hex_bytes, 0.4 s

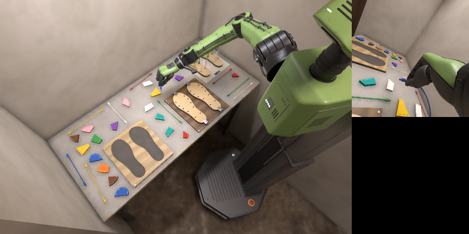R -72 952 744, -40 90 -19, -83 -44 -35, 0, tips 15 38 126, 16 54 126, 7 44 68, -10 41 60. Base. Camera 1105, 1 87 49, 100 -1 0

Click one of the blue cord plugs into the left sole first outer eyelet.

6EF6D579487D69F4B1FFF800800800800800800800800800800800800800800800
